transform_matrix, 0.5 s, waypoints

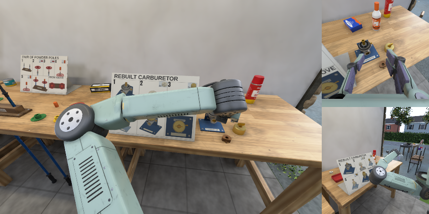R 676 -221 159, 68 -38 -63, -49 -87 0, 58. Base. Head 4 32. Camera 245 6 450, 85 6 -53, 7 -100 0
matrix: 0.548 -0.491 0.677 0.676 -0.310 -0.871 -0.381 -0.221 0.777 -0.002 -0.630 0.159; gripper: 0.058
base: 0.000 0.000 0.000
head: 0.070 0.560

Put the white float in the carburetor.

matrix: 0.593 -0.457 0.663 0.693 -0.304 -0.889 -0.341 -0.171 0.745 0.001 -0.667 0.300
